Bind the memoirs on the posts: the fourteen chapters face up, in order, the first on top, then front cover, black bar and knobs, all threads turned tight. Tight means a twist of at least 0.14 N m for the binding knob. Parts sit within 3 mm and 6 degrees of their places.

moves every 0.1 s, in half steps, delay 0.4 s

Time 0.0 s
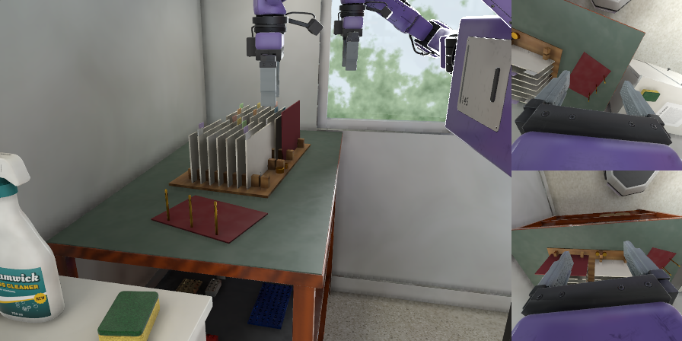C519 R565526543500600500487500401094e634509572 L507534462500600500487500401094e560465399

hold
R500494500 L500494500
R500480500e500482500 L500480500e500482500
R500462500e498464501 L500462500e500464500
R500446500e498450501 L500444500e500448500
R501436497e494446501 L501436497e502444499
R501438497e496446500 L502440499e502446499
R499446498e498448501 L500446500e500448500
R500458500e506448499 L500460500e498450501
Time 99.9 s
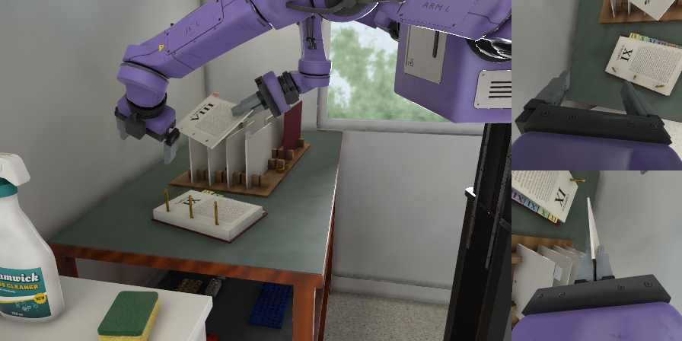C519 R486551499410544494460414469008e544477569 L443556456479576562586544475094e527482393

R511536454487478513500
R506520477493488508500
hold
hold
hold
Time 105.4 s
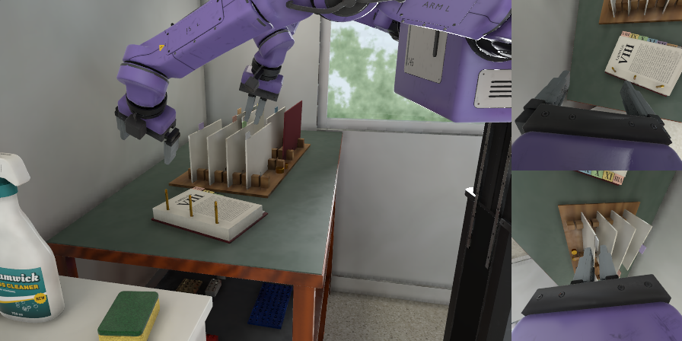C519 R496555511476591535405471510015e541476564 L443556456479576562586544475094e527482393

R498508510504510489500
R500502504
hold
hold
R502520504
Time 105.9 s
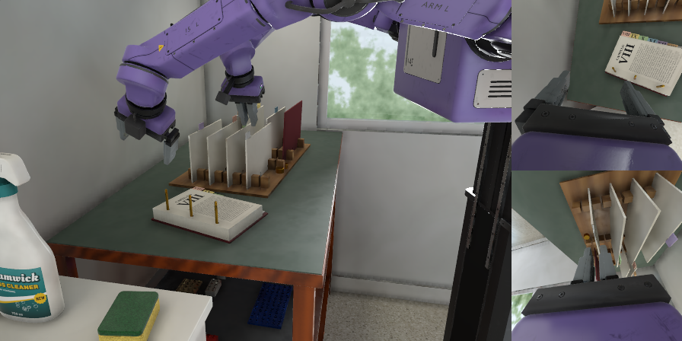C519 R495558520515589544406499534015e536478557 L443556456480576562586544475094e527482393

R501542506
R503572510
R503586510
R504580507
R503558505
R501532502
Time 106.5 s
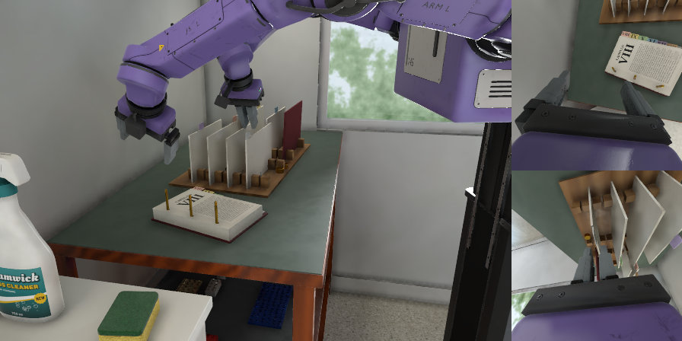C519 R496561521516588544406500535015e535480556 L443556456480576562586544475094e527482393

R503512501501500502485
hold
R500500500500500500500
hold
R500496500
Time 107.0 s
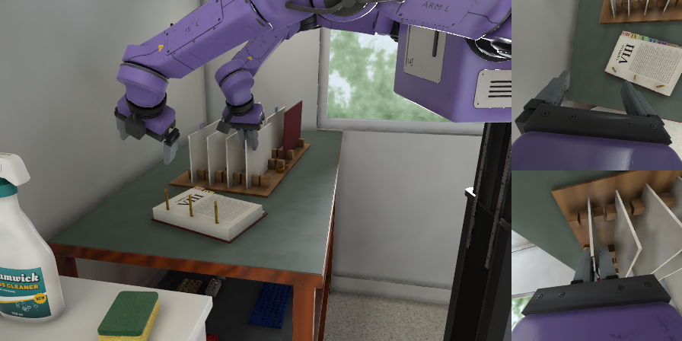C519 R496576522516588544406500535015e533488556 L443556456480576562586544475094e527482393

R500480500
R499456498
R497418495
R498384492
R498360492e523426506
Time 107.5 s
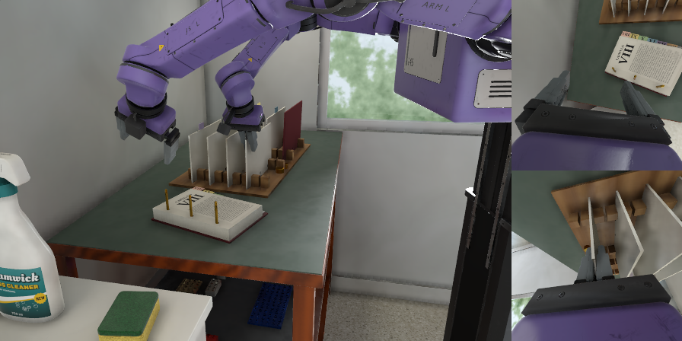C519 R496577522516588544406500535008e533488556 L443556456480576562586544475094e527482393

R500352491
R497354490500500500500
R497362490501498502500
R495386485503490510500
R492416479504482518500
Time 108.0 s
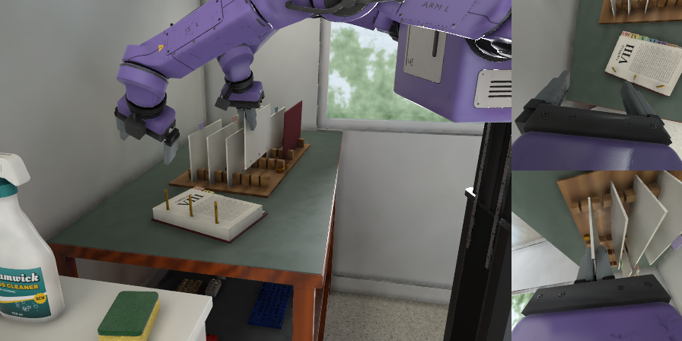C519 R496558521516589544406499535008e536478557 L443556456480576562586544475094e527482393

R488454470504470531500
R483482466506462539500
R479500463505456547500
R480506461506454548500
R480508456504454549500
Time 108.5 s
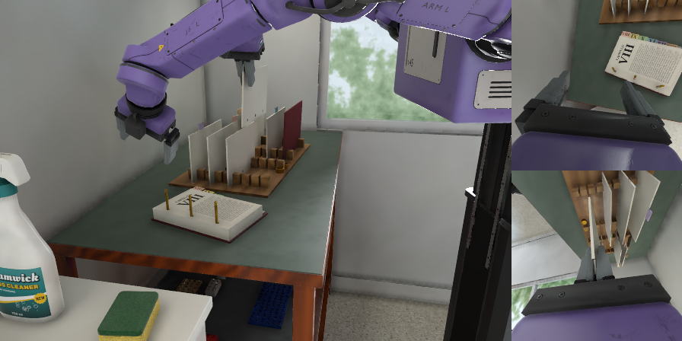C519 R495531518509589545405494530008e542463556 L443556456480576562586544475094e527482393

R482510455504454549500
R483516453502454548500
R487524451498454546500e496520513
R489536447493454544500
R492548444486454543500
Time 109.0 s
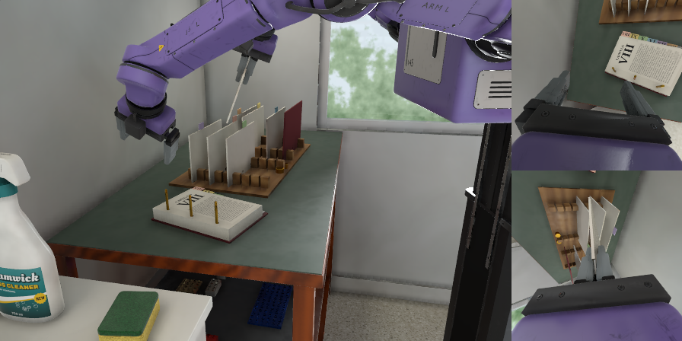C519 R490529510465582545408461498008e545461558 L443556456480576562586544475094e527482393

R496562442480454541500
R500574437475454539500
R504584436470454538500
R505592435466454535500e472594507
R507596434465454533500e474610506
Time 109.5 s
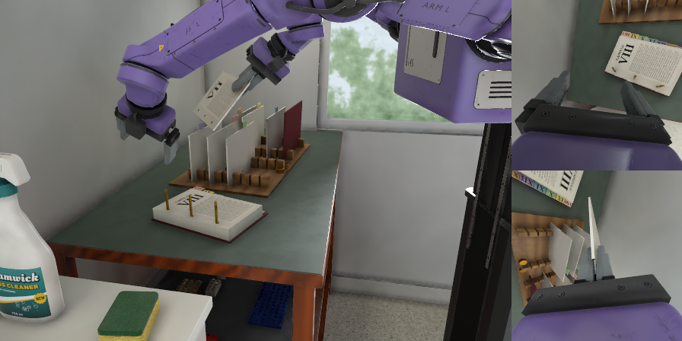C519 R487535499426563523433432471008e544465561 L443556456480576562586544475094e527482393

R509596437465454533500e479618502
R512590443469456531500
R512578452471462528500
R509560464479472520500
R506540477487482513500
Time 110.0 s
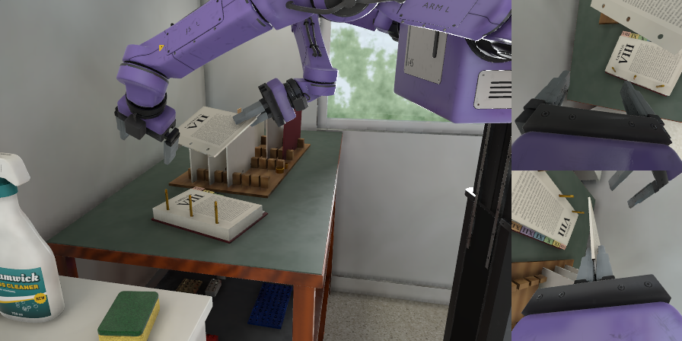C519 R487551486411543486463412470008e538482563 L443556456479576562586544475094e527482393

R504522489495490507500
hold
hold
hold
hold
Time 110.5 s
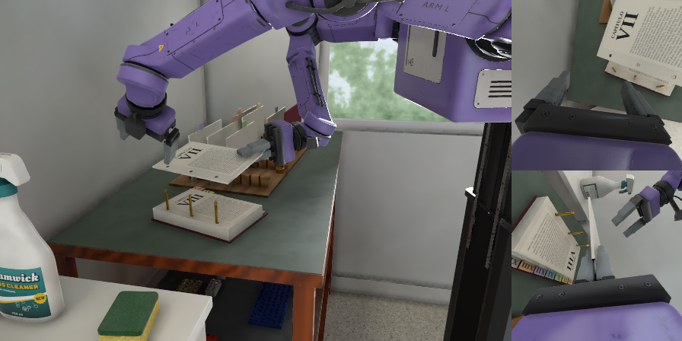C519 R490569474414517452489402484008e536501561 L443556456480576562586544475094e527482393

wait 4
R496512496499500503500
R493526490
R491540487496502502500
R491546487
R495544489
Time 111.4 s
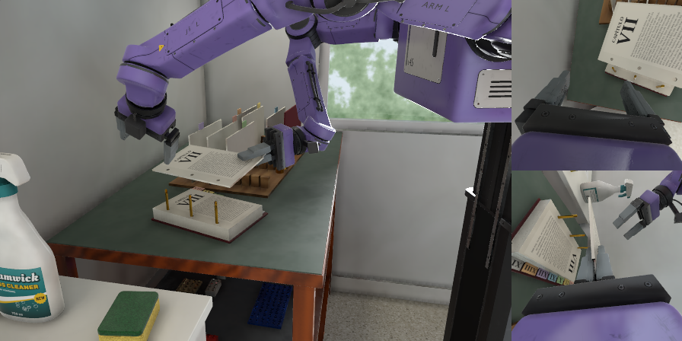C519 R490570474414516451491402485008e535502561 L443556456480576562586544475094e527482393

R497538495
R502536499
R501538502
R501548502
R500556500
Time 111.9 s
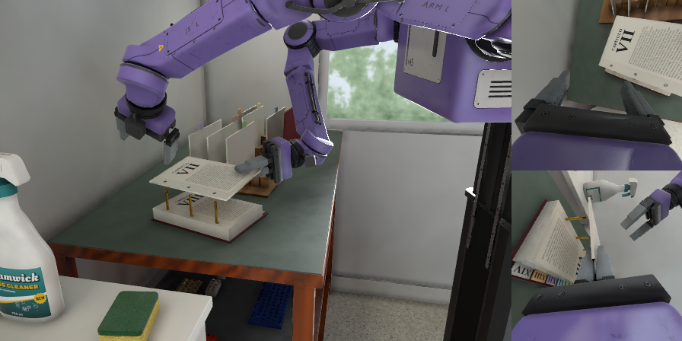C519 R488578471414514451492401487008e534509556 L443556456480576562586544475094e527482393

R499548498
R500536500
hold
R500508500
hold
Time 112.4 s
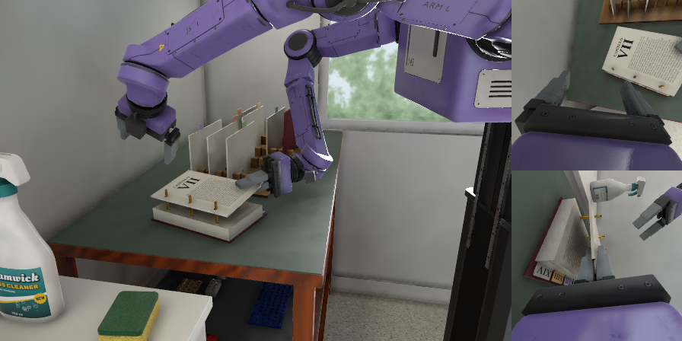C519 R488586471414514451492401487008e534515552 L443555456479576562586544475094e527482393

hold
hold
R500500500500500500510
R500500500500500500507
hold
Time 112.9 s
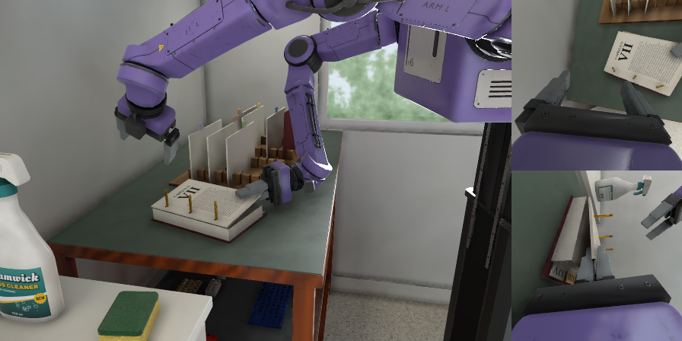C519 R488592471414514451491401486008e534518550 L443556456480576562586544475094e527482393

hold
R503498501
R515496508
R531492518
R548486534502502499500
R554478549504508494500e519486551
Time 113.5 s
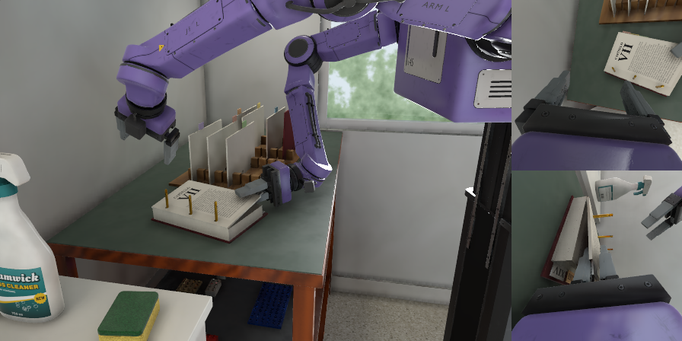C519 R488592471414514451491401486015e534518550 L443556456480576562586544475094e527482393

R540466563507520487500
R520456571512532479500
R495442579515542472500
R481436583517550467500
R475434589518552464500
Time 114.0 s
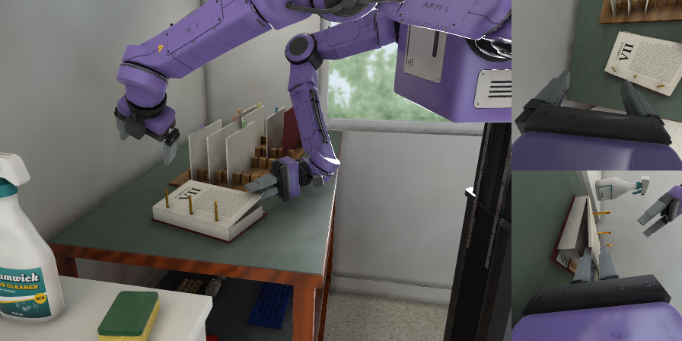C519 R495590476413516453490402486015e536517555 L443556456480576562586544475094e527482393

R478434594519552462500
R480438604518550460500
R483440614517548458500e546434553
R486446623513542455500
R488450633510538453500
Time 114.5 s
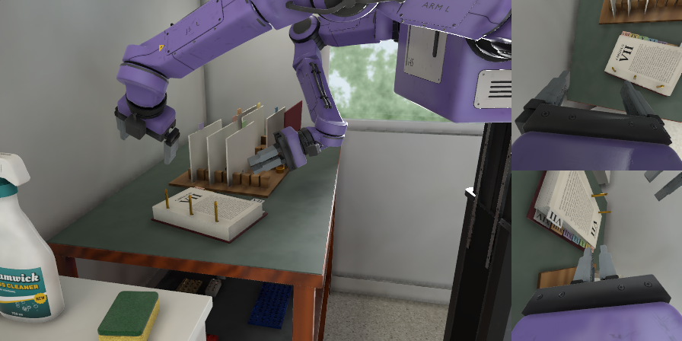C519 R495578493409538483465408482015e539503567 L443556456480576562586544475094e527482393

R489454644507536452500
R490458650505534451500
R492460654505534451500
R493462656502534450500e563490536
R491470657504534449500
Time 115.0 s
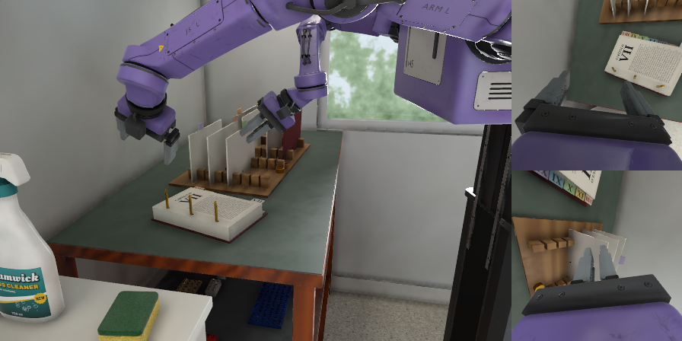C519 R491566519426565518433426489015e551489580 L443556455480576562586544475094e527482393

R489478657504534449500
R486490657505534448500
R486498655508534449500
R484506647509532451500
R483510631507528456500
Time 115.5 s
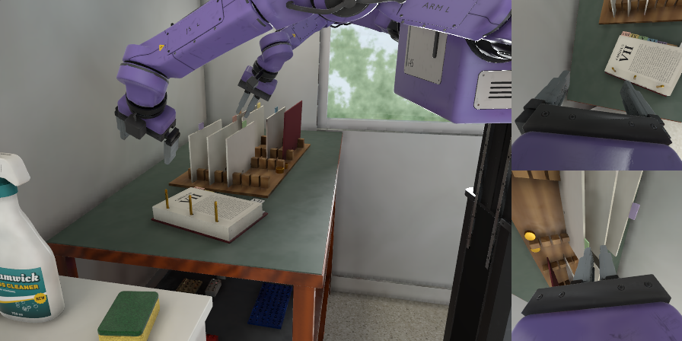C519 R489557552461585534410456507015e567484590 L443555456479576562586544475094e527482393

R486510601505522466500
R490506570504516478500
R495502536
R499500516503504496500 L502498499
hold
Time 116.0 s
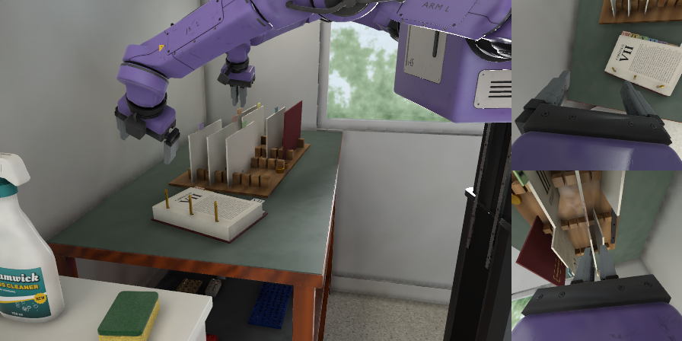C519 R487557584504590543405491528015e560481585 L443556456479576562586544475094e527482393

hold
hold
R499520503
R500542504
R504572507
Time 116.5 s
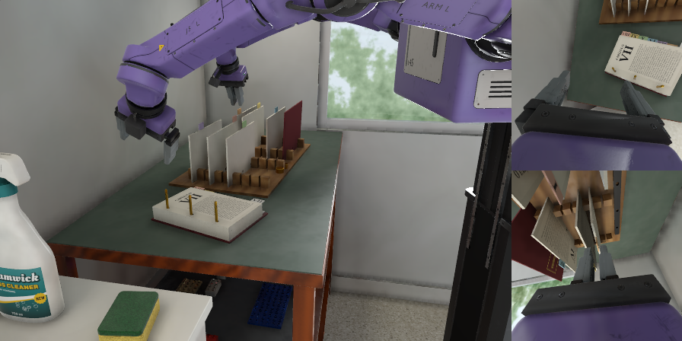C519 R485558593516588544406500535015e555482582 L443555456480576562586544475094e527482393

R504586507
R504580507
R501558506
R502532504
R500512500500500500485
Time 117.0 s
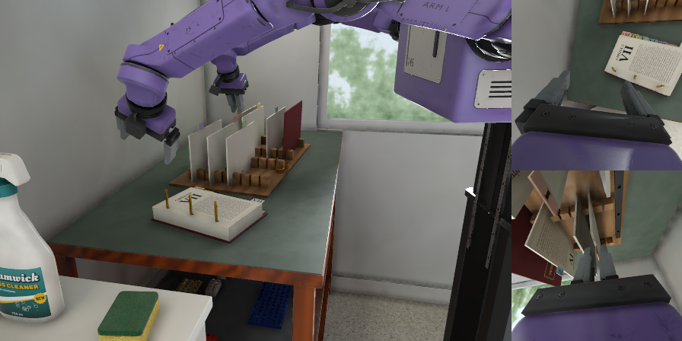C519 R486567594516588544406500535015e553484581 L443555456479576562586544475094e527482393

Re504508503
hold
hold
R500496500
R500480500
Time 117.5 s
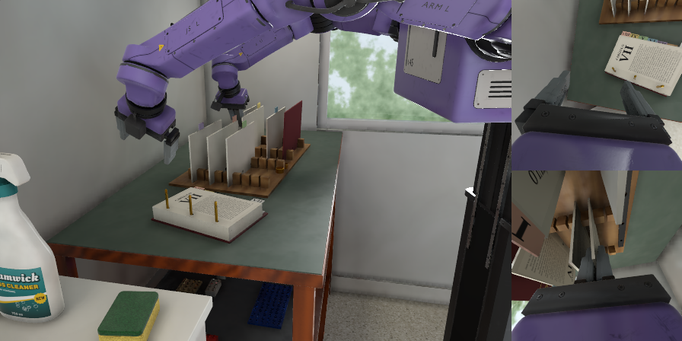C519 R486577595516588544406500535008e551490580 L443555456480576562586544475094e527482393

R501454497
R499416494
R498382492
R498360492
R497350490
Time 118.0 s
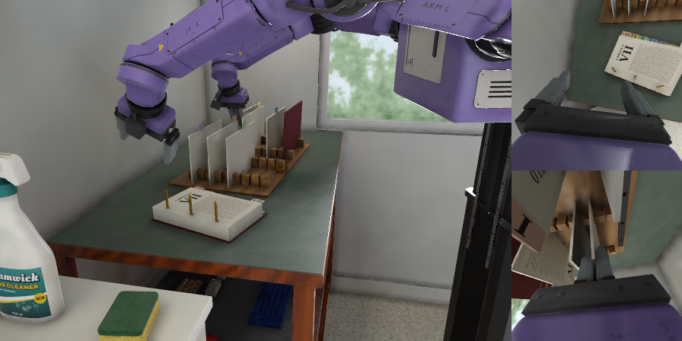C519 R486575595516588544406500535008e552490581 L443555456480576562586544475094e527482393

R498352487500498500500
R497360481502496504500
R496388462504490512500
R495418436506484521500
R492460403508476534500
